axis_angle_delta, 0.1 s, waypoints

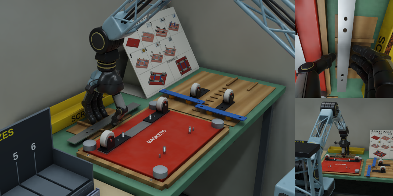R 861 34 30, 4 0 -100, 99 12 4, 44, tips 0 -35 176, 30 32 178, 0 32 178, -30 33 178. Base. Camera -117 961 695, 60 -69 -40, -76 -66 1

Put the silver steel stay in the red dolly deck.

position: 0.3 0.0 -0.5; rotation: -0.17 -0.98 -0.11 0.1; gripper: 3.5; thumb: 0.0 0.4 0.0; index: 0.0 -0.4 0.0; middle: 0.0 -0.4 0.0; ring: 0.0 -0.6 0.0
base: 0.0 0.0 0.1
